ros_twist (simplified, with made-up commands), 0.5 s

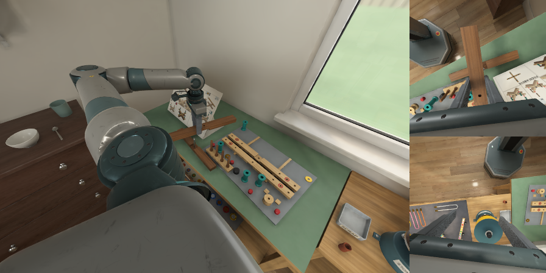R 603 -302 391, 0 0 -100, 0 100 0, 128. L 320 585 176, 0 0 -100, 7 100 0, 39. Base. Head 62 45. Camera 92 73 690, 33 62 -71, 88 -47 0

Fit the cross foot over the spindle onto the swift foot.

right_twist: {linear: {x: 0.000, y: 0.000, z: 0.000}, angular: {x: 0.00, y: 0.00, z: 0.00}}
right_gripper: {position: 0.128}
left_twist: {linear: {x: -0.059, y: 0.030, z: -0.109}, angular: {x: -0.01, y: 0.00, z: 0.23}}
left_gripper: {position: 0.028}
cmd_vel: {linear: {x: 0.000, y: 0.000}, angular: {z: 0.000}}
head: {pan: 0.00, tilt: 0.00}
